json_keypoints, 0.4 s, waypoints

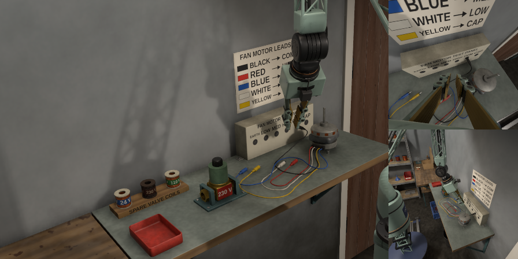R 642 -185 134, 43 -22 -87, -46 -89 -1, 19. Base. Camera -372 822 697, 80 -48 -37, -54 -83 -10
{"arm": {"points": [590.1, -158.5, 238.5, 651.3, -167.8, 133.9, 633.3, -202.1, 133.6]}, "base": [0.0, 0.0, 0.000]}

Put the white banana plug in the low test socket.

{"arm": {"points": [582.3, -74.7, 215.1, 635.1, -111.6, 112.0, 604.2, -135.2, 111.9]}, "base": [0.0, -0.2, 0.000]}
